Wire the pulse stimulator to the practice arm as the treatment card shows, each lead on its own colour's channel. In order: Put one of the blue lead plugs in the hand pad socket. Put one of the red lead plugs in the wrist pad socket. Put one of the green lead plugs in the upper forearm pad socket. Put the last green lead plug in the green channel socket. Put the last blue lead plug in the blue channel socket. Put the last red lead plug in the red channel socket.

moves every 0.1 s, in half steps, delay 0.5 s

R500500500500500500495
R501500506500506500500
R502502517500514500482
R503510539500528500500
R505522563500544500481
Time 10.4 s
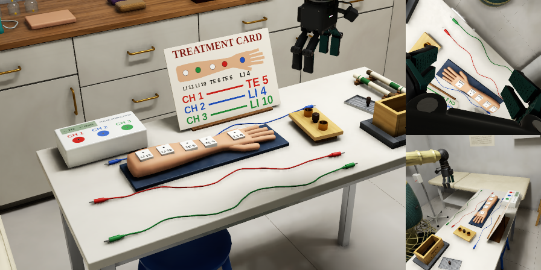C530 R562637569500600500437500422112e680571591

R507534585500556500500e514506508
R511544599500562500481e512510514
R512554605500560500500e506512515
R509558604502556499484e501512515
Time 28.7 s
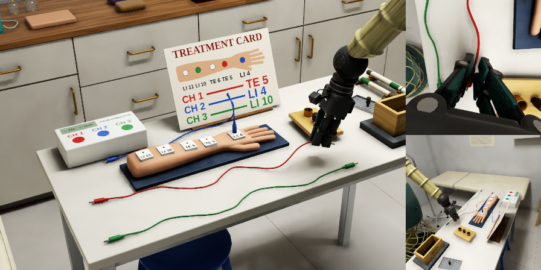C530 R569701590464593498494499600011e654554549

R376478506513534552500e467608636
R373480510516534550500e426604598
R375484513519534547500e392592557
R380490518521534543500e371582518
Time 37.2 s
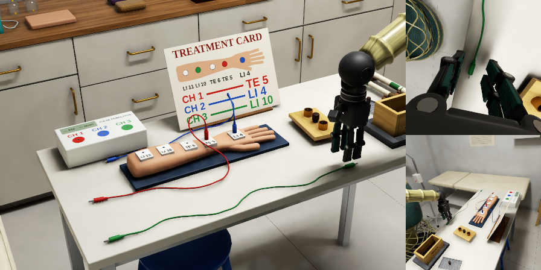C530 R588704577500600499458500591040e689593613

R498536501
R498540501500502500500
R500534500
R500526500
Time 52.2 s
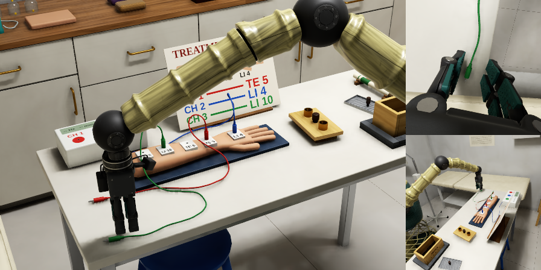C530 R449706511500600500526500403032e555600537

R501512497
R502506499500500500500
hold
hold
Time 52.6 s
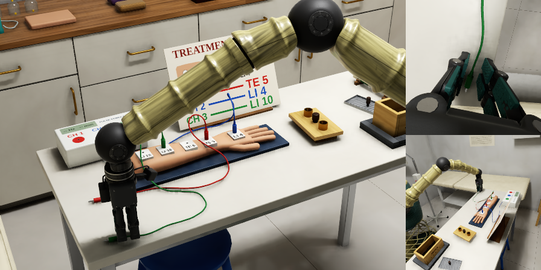C530 R449714512500600499526499403025e553603537

R502506499500500500490
R502506499500500500490
R502506499500500500490
R501506502500500500492
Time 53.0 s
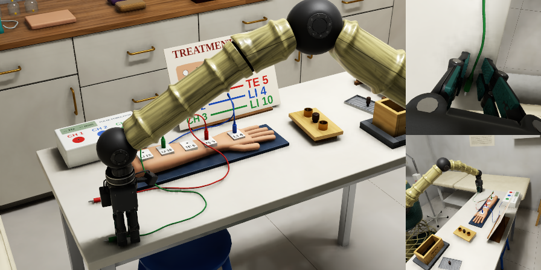C530 R448715512500600500526500404024e553603537

R501506502500500500493
R501504502500500500494
R501504502500500500495
R501504502500500500495
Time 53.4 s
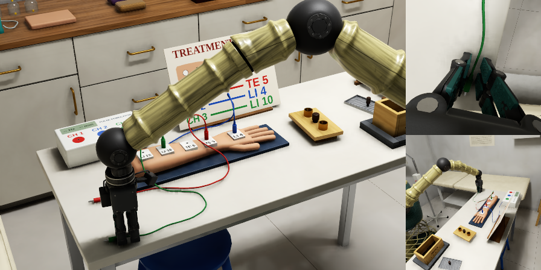C530 R449715512500600500526500404015e553603537

hold
hold
hold
hold
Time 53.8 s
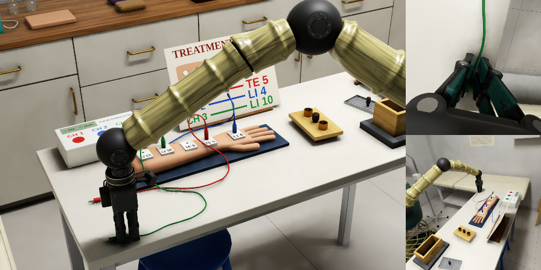C530 R449715512500600500527500404010e553603537

R501498502502500499500
R500486504503498496500
R500466512503490489500
R499450519507482483500
R497444536511476474500
R495442553516468466500
R495446574520464462500
R494452590525464462500
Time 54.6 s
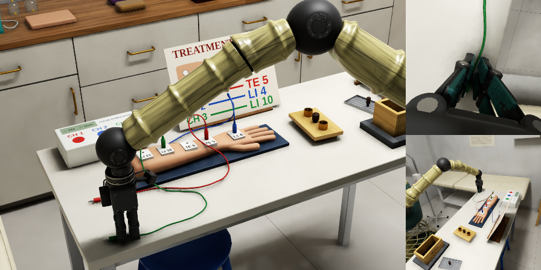C530 R449714513502600501528500404010e553603537

R490458603527464462500
R488462611529466466500
R486466617530468468500
R485468620532468471500e473566492
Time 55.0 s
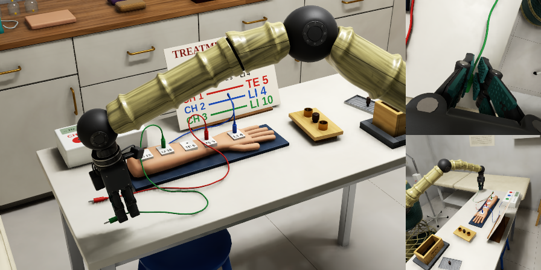C530 R448701522521597512548500412010e548611533

R484472621533470473500
R483476623534470475500
R480478622536470478500
R480476622537472480500
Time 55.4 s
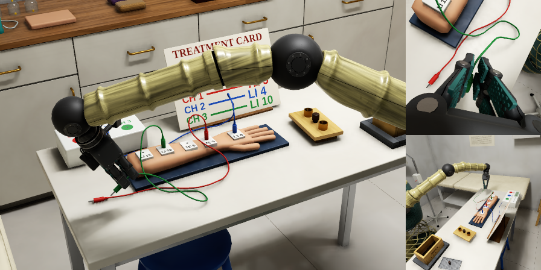C530 R446692545539584537569500427010e541625528

R479478621539472479500
R476482615541470480500
R477490604545470482500
R483494594546472484500
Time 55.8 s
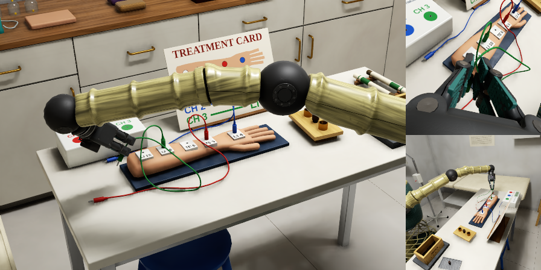C530 R442687572543564563583500444010e536638528

R486504574542474486500e498502505
R487512551539478488500
R493514529530482493500
R495510512519488497500
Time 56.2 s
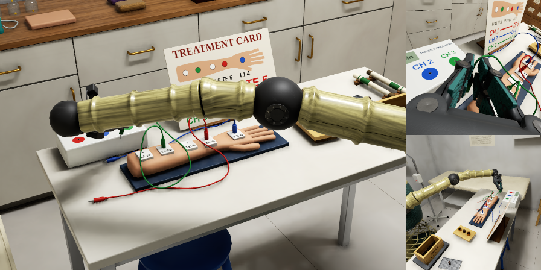C530 R437683597536537586592500461010e535645531

R499502503509494500500
hold
hold
hold
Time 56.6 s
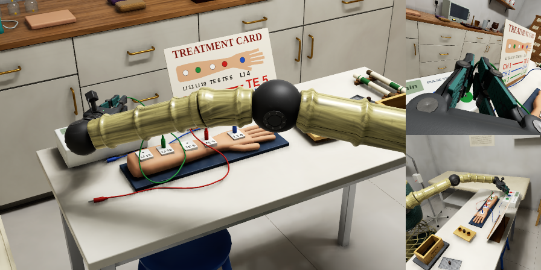C530 R435684612523506597597500477010e534647530

R507506496
R514512497
R516510496
R514508497
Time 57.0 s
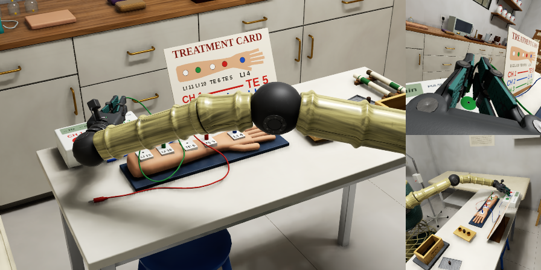C530 R434685613519500598598500481010e534646530

R508510498
R502512499
R500514500
R500514500
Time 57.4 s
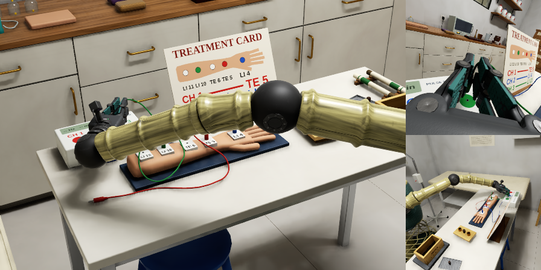C530 R436687612519500598598500481010e535644528

R500510500
hold
hold
R501514502
